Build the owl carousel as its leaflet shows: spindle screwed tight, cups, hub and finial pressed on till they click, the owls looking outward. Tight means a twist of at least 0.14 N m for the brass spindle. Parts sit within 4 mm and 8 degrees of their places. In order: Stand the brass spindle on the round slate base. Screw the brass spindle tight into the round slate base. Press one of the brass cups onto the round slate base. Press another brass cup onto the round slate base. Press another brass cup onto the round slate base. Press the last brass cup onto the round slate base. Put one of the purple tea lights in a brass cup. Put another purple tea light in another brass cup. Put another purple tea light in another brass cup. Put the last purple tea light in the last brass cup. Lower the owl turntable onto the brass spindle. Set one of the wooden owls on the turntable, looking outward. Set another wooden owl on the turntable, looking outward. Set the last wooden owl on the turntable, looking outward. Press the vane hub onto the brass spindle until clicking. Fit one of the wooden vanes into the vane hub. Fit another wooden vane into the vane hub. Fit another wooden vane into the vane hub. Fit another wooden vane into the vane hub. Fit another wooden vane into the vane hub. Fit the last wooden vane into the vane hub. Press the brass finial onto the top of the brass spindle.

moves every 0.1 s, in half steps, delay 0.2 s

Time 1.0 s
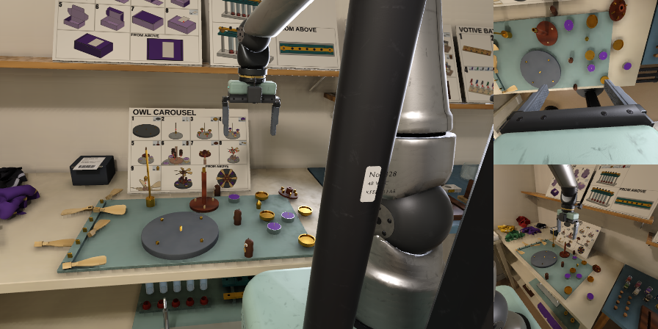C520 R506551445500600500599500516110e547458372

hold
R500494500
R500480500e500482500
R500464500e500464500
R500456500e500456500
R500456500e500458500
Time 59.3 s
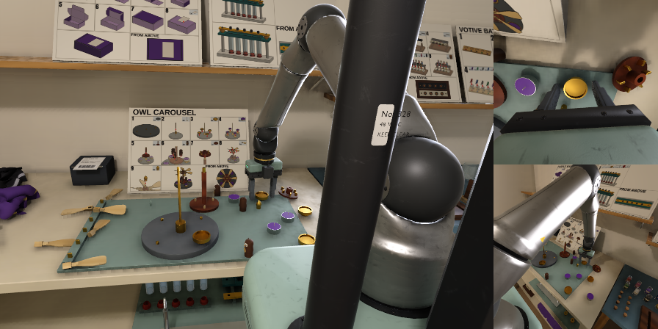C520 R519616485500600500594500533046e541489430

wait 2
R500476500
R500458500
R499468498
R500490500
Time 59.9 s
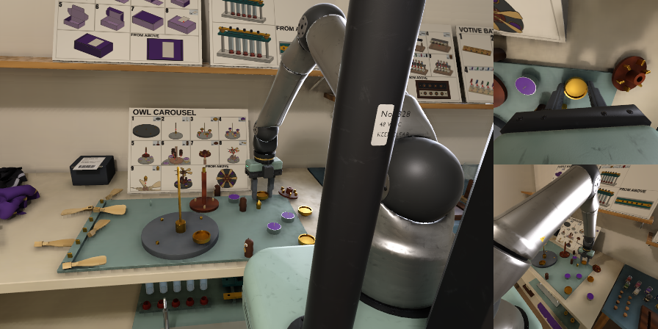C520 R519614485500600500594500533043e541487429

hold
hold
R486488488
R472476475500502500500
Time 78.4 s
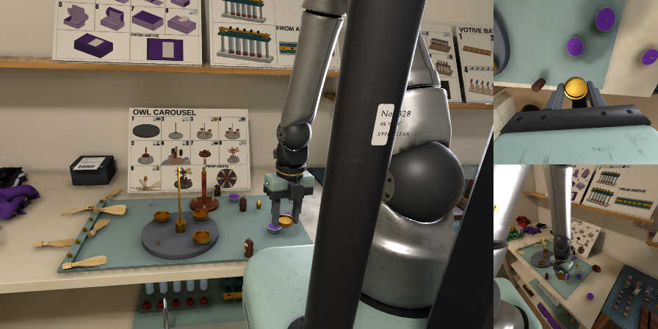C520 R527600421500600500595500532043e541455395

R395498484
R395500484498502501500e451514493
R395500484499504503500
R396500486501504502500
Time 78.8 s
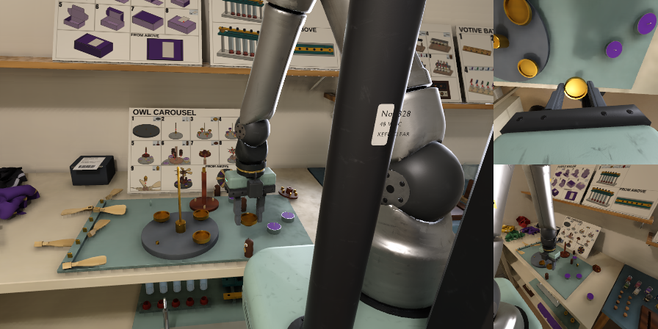C520 R504598417500600501595499530043e528457390

R396500486
R395500488500502500500
R394500491
R395504494501502502500
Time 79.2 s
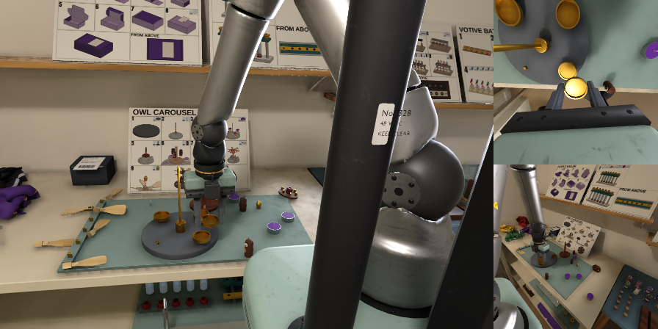C520 R481598414500600500596500528043e517461387

R404518499501504502500
R420536506
R452548505
R484548503
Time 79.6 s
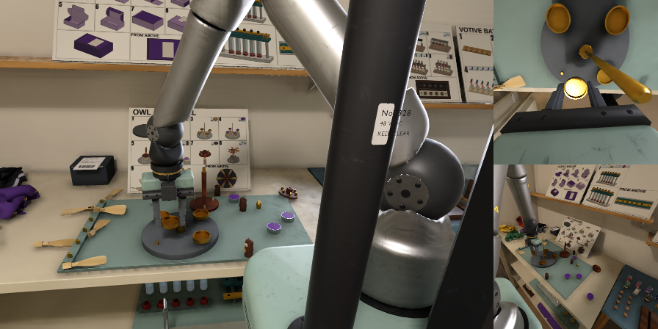C520 R458600413500600500597500525043e504468386

R498528501
hold
hold
R500500500
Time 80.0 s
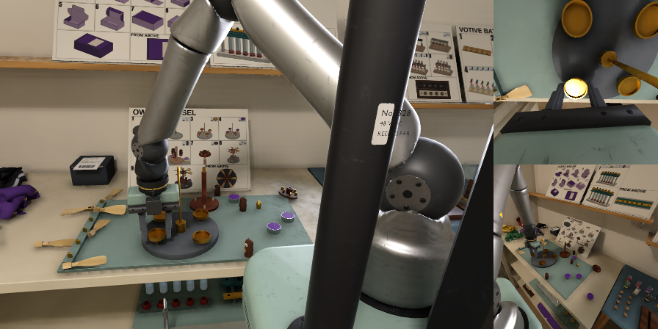C520 R452609413499600500597500525043e497476388

hold
R500506500
R500512500
R501518502
R501520502
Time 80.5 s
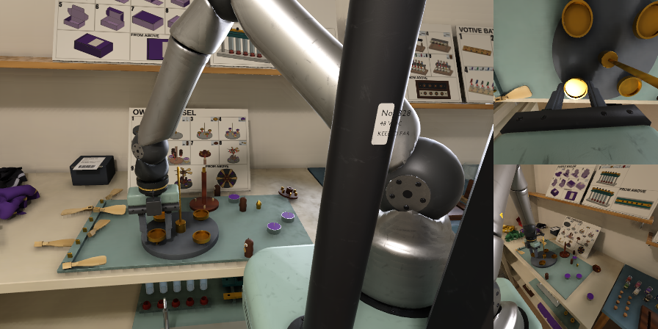C520 R452609413499600501597500525043e497476388

R500520500
hold
hold
hold
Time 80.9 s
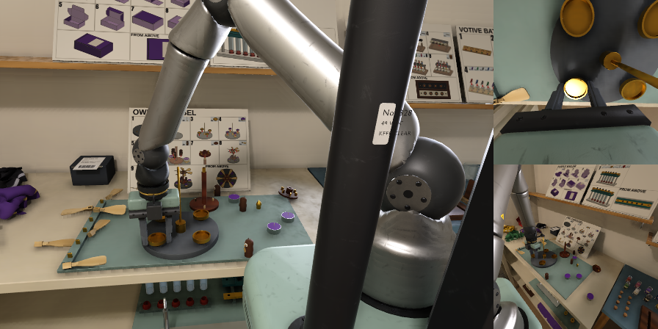C520 R452612413499600500597501525043e496478389

R501504502
R500500500
R500498500
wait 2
R500498500500500500514
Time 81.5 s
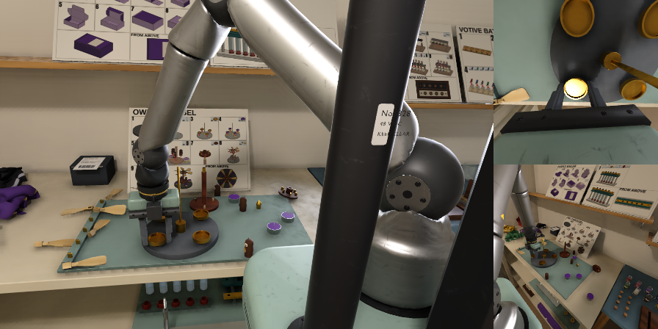C520 R452612413499600501597500525043e496478389

R500498500500500500511
hold
hold
hold
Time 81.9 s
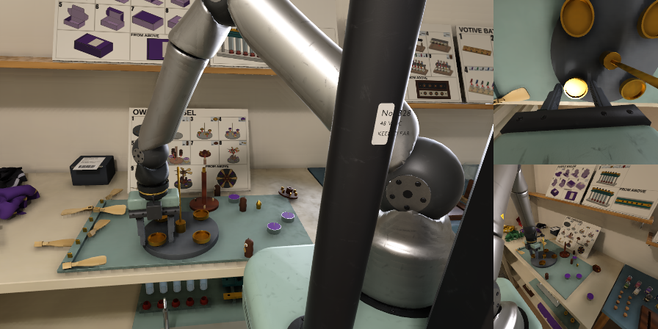C520 R452612413499600501597501525054e496478389

hold
R504480500
R514462498
R547464493
R579478490499498498504
R594488501
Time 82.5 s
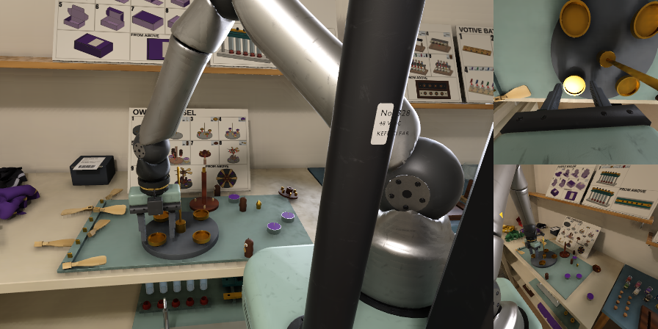C520 R453607413499600501597501525054e499474388

R594494517500498500500
R582498544500498500500
R566498568499498498500
R549498585499496498500
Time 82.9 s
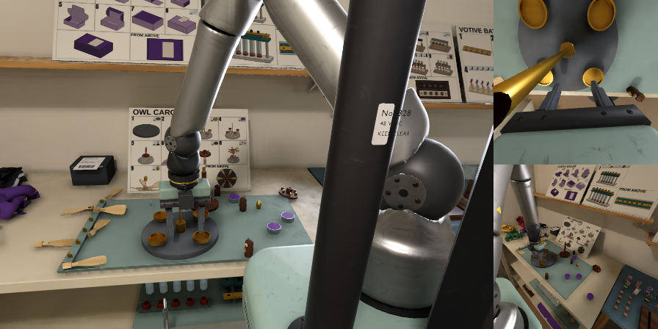C520 R472604414499600501596500527058e509466389

R538498595500496500500
R531500598
R526500597500498500500
R524498596500496500500
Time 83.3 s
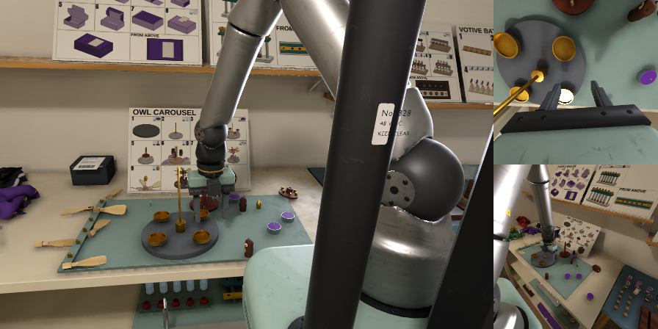C520 R484604431500600500596500529058e518467399

R524498598
R524498598502498499500
R524500598502496499500
R524502596
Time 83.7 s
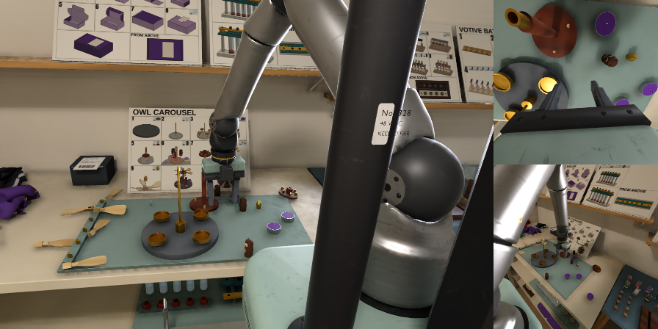C520 R490603453500600500595500531058e524473410

R522506593
R516514567500500500500
R509522542
R503516518
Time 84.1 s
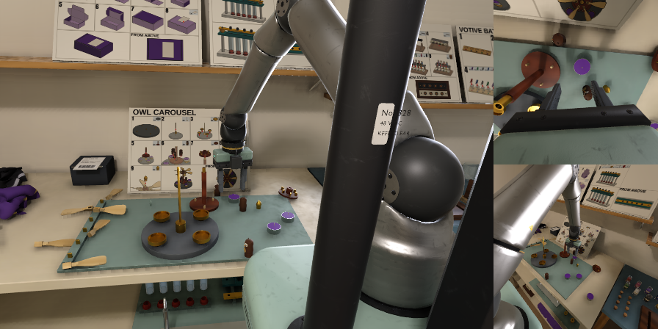C520 R495604475500600500595500533058e528481420

hold
hold
R500500500
hold
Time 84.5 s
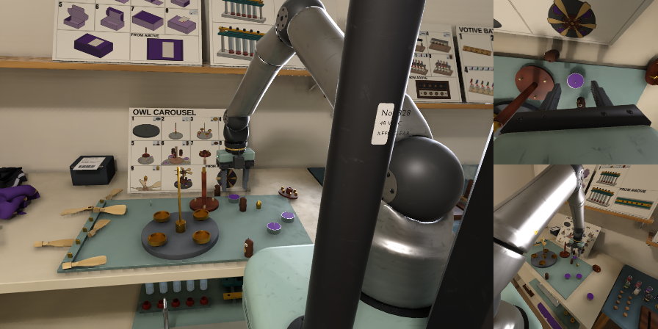C520 R496607480500600500595500533058e529485424

R500508500
R500526500
R500538500500498500500
R500540500
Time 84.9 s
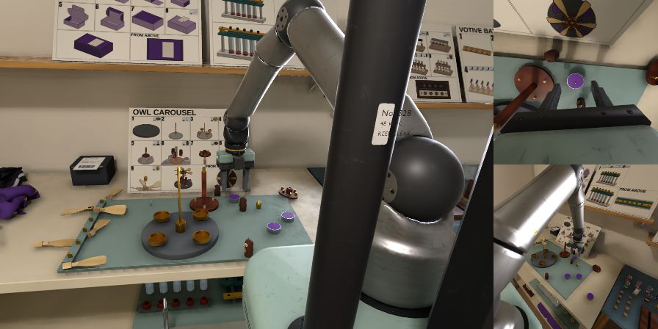C520 R496608480500600500595500533058e529486424

R500530500
hold
R500502500
hold
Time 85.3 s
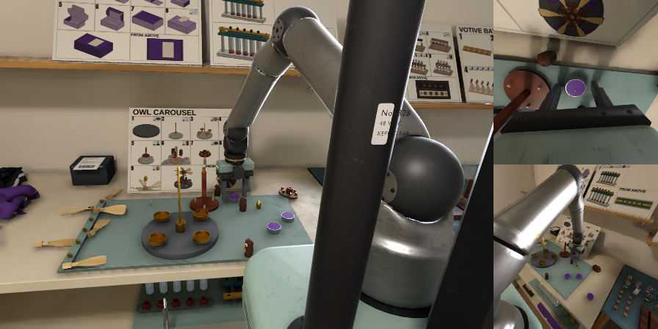C520 R496616480500600500594500534058e527491426

hold
R500500500500500500473
hold
hold
hold
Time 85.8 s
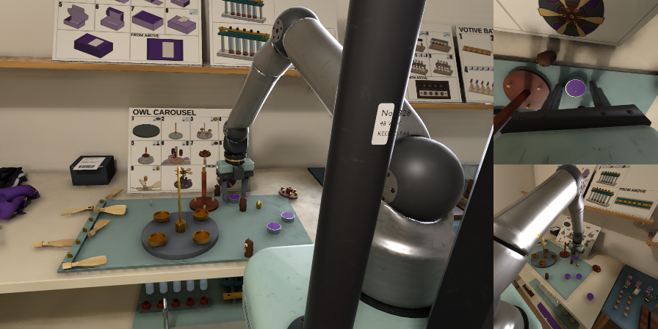C520 R496616480500600500594500533037e527491427

R500500500500500500494
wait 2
R500476500
R500456500
R499468498
R500492500
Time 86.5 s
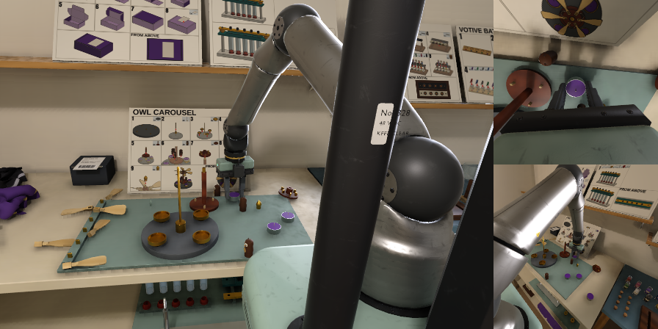C520 R496612480500600500594500534036e527489426

R500500500
hold
R499498498
R494486492500502500500
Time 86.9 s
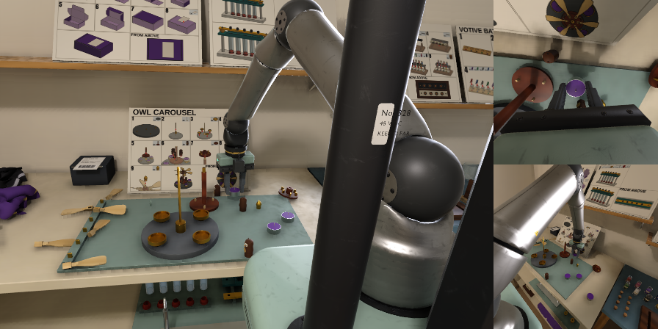C520 R496609480500600500594500533036e528487425

R488470481
R475462463500504500500
R464462441500506500500
R457470429500508500500
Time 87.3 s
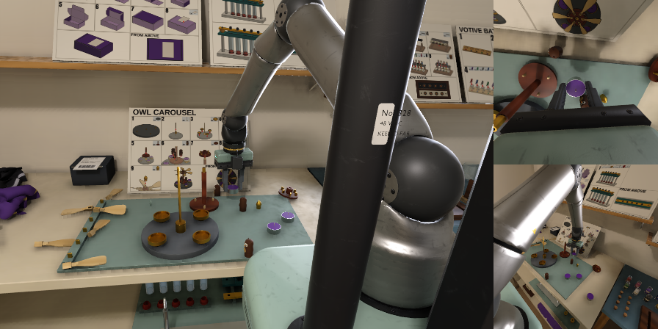C520 R494605477500600500595500532036e528484422

R454482424500508500500
R452494423499508498500
R451500421499508498500
R452510423500508500500
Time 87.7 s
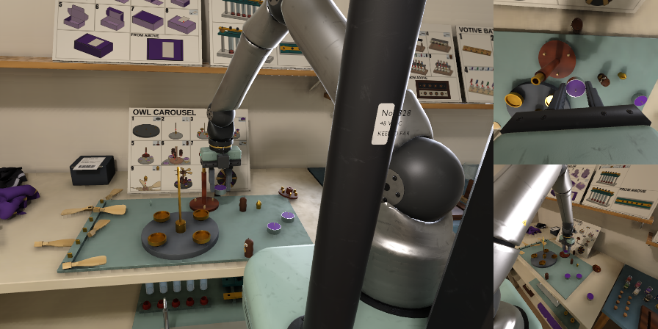C520 R485600461500600501596500527036e523476413

R459516430
R474526455498502501500
R488530481498502501500
R496522495
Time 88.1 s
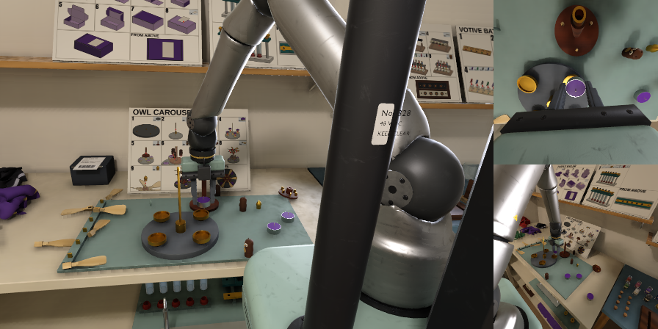C520 R475602445500600501598499522036e515473404

hold
hold
hold
R501506502
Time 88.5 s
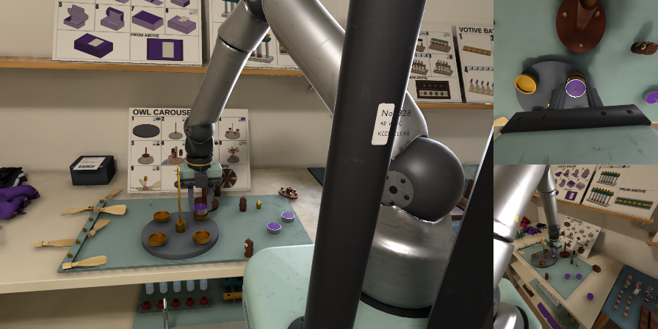C520 R474606444500600500598500521036e513475405

R501512502
R500514500
R500512500
hold
R500502500
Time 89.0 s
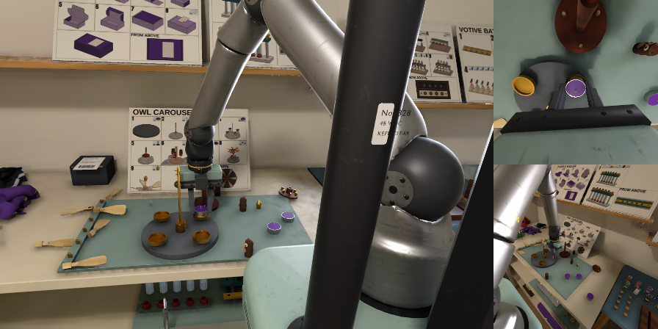C520 R474608444500600500598500521036e512477406

hold
hold
R500502500500500500514
hold
hold
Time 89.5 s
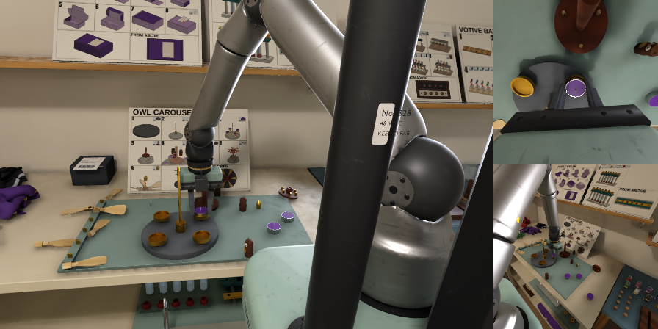C520 R474609444500600500598500521037e512477406

hold
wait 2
R502476499
R513456499
R550458494500498500500
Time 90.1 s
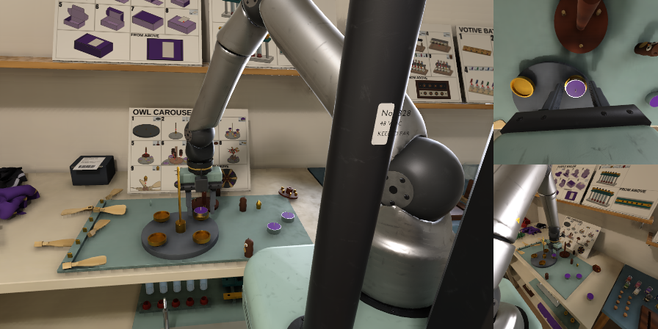C520 R474608444500600500598500521050e512477406

R587474489500494500507
R606486489500492500500
R608494489500492500500
R607500487500492500500
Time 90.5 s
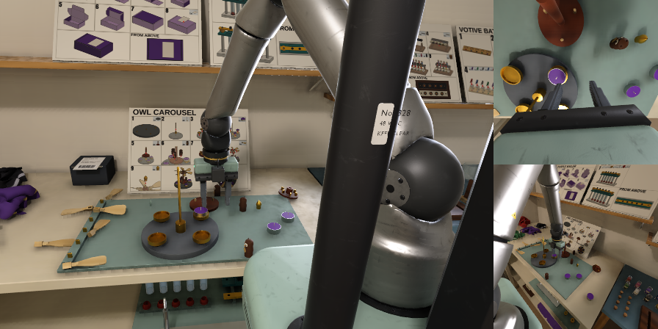C520 R488601443500600500597500524057e520469403

R609502486500492500500
R607508487499492498500
R600516490499494498500
R572528491500496500500
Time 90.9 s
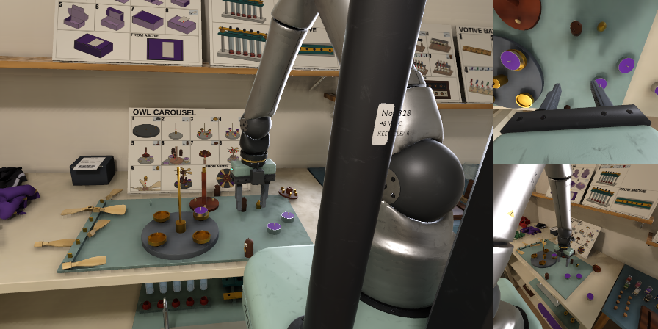C520 R512601440499600501595500530057e533463403

R542532495
R516522497499498498500
hold
R500500500
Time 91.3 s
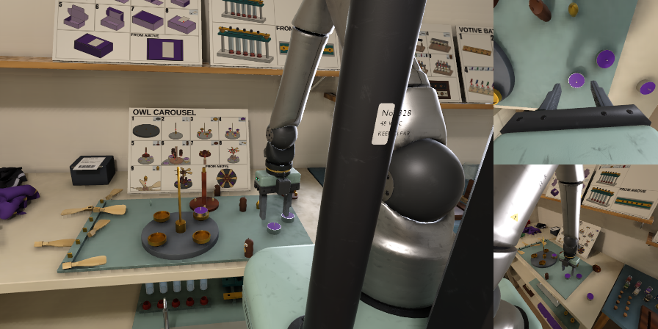C520 R525606438500600500594500533057e541463407

hold
hold
hold
R500518500
R500536500
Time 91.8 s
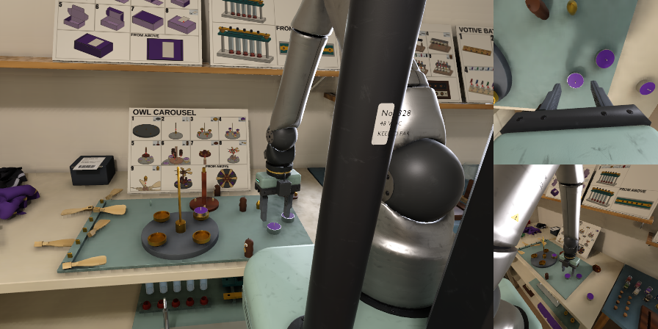C520 R526607438500600500594500533057e541464408

R500540500
R500536500
R500522500
hold
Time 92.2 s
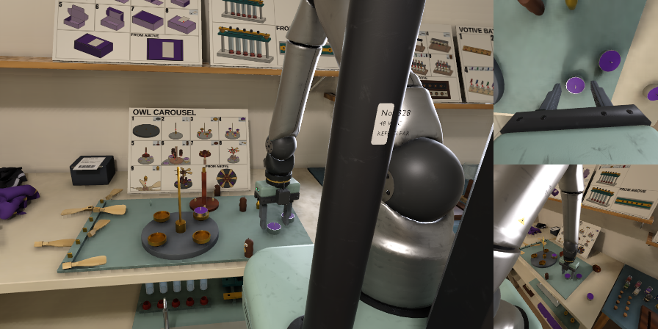C520 R526614438500600500594500533057e538468412

hold
R500500500500500500474
hold
hold
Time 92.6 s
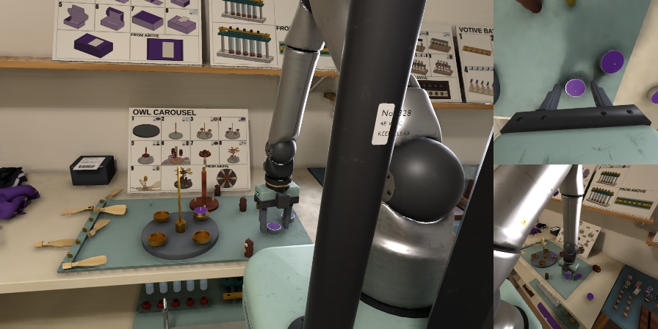C520 R526616438500600500594500533055e537470414

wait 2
R500498500500500500494
hold
R500500500
hold
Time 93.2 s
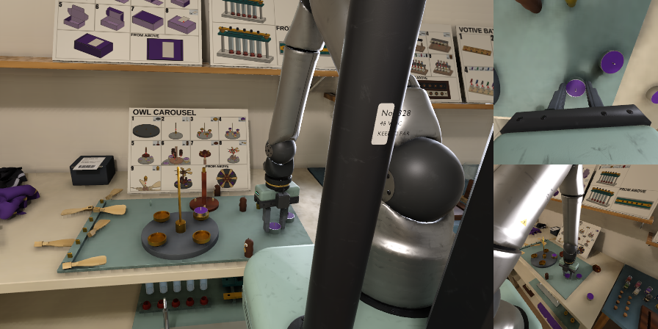C520 R526616438500600500594500533036e537470414

R500496500
R500476500
R500460500
R500470500
hold
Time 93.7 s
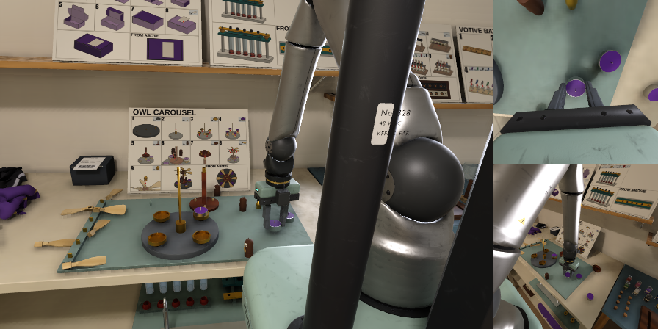C520 R525612438500600500594500533036e538469413

R500500500
hold
R497500497
R481496491500496500500
R461492484500490500500
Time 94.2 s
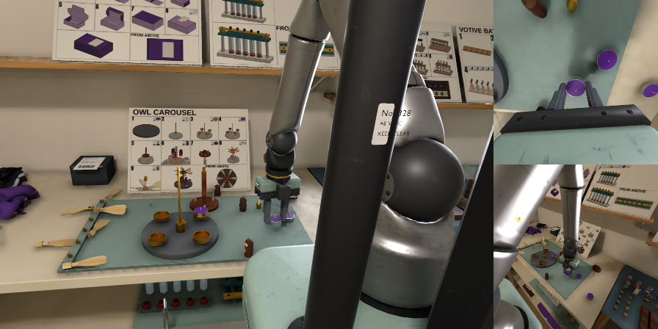C520 R526610438500600500594500533036e539466410

R438488472500482500500
R420486465500474500500
R409484460500470500500e461494471
R409484460500466500500
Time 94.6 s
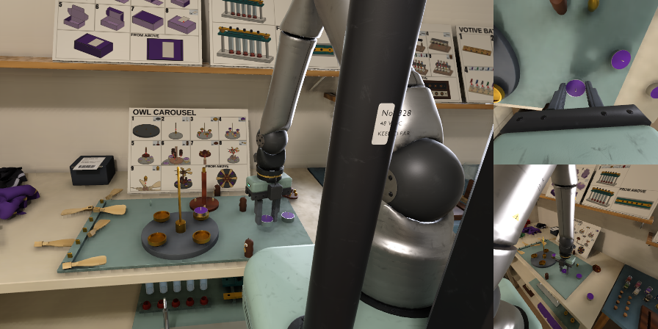C520 R517608434500600500591500541036e535465407

R410484462500466500500
R409484460500466500500
R409488460500468500500
R414494462500474500500
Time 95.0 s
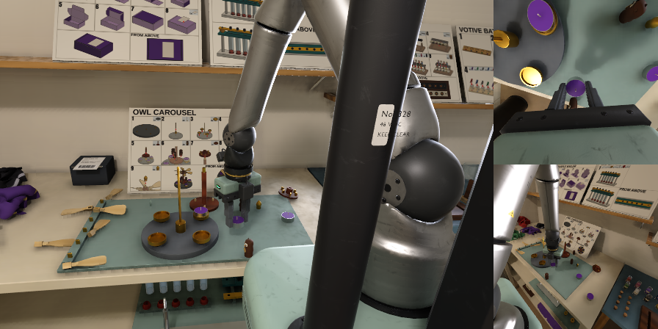C520 R497604426501600500579499562036e526464400

R441510473500484500500
R470522485501492502500
R489516494
R496506500
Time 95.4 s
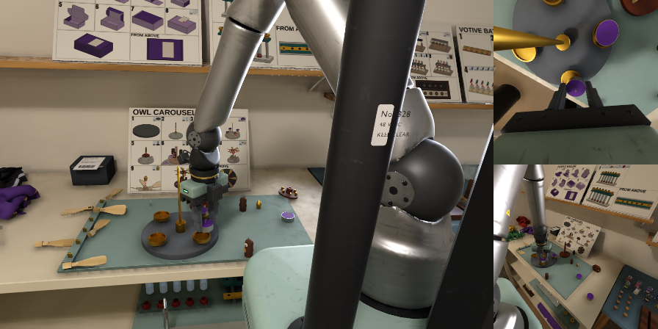C520 R480604418501600501565499576036e517466396

hold
hold
hold
hold
